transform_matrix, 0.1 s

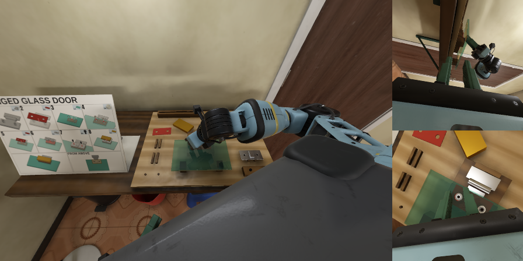R 453 -175 937, 49 13 -86, 24 -97 0, 24. L 268 45 886, 64 -77 0, 1 1 100, 24. Base. Head -27 48. Camera 157 -36 1365, 60 -30 -74, -45 -89 0
right matrix: 0.835 0.241 0.495 0.453 0.205 -0.970 0.127 -0.175 0.511 -0.005 -0.860 0.937; gripper: 0.024
left matrix: 0.769 0.005 0.639 0.268 0.639 0.009 -0.769 0.045 -0.010 1.000 0.004 0.886; gripper: 0.024
base: 0.000 0.000 0.000
head: -0.470 0.836

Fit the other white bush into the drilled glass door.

right matrix: 0.835 0.241 0.495 0.453 0.205 -0.970 0.127 -0.175 0.511 -0.005 -0.859 0.937; gripper: 0.030
left matrix: 0.769 0.005 0.639 0.269 0.639 0.009 -0.769 0.045 -0.010 1.000 0.004 0.886
head: -0.468 0.836
